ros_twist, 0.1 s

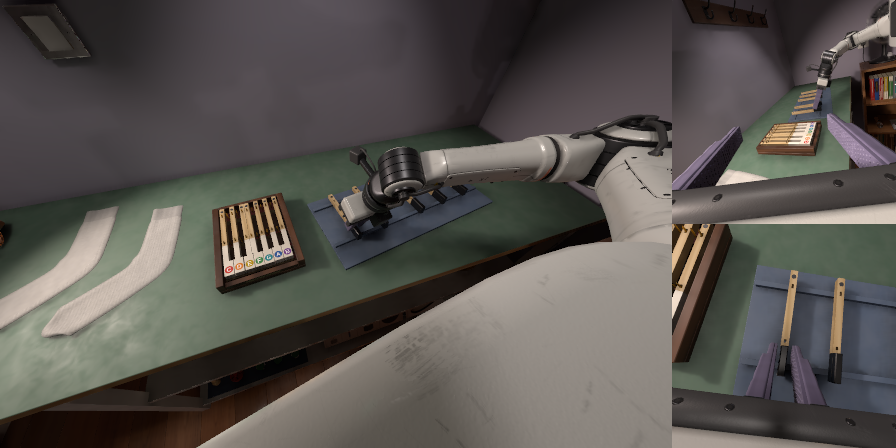R 452 -248 49, 42 0 -91, 0 -100 0, 21. L 420 336 261, 30 -95 -12, -95 -28 -13, 128. Base. Head -27 50. Camera 139 -35 496, 57 -29 -77, -45 -89 0

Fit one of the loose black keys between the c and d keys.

right_twist: {linear: {x: 0.000, y: 0.000, z: 0.000}, angular: {x: 0.00, y: 0.00, z: 0.00}}
right_gripper: {position: 0.000}
left_twist: {linear: {x: 0.000, y: 0.000, z: 0.000}, angular: {x: 0.00, y: 0.00, z: 0.00}}
left_gripper: {position: 0.128}
cmd_vel: {linear: {x: 0.000, y: 0.000}, angular: {z: 0.00}}
head: {pan: 0.00, tilt: 0.00}
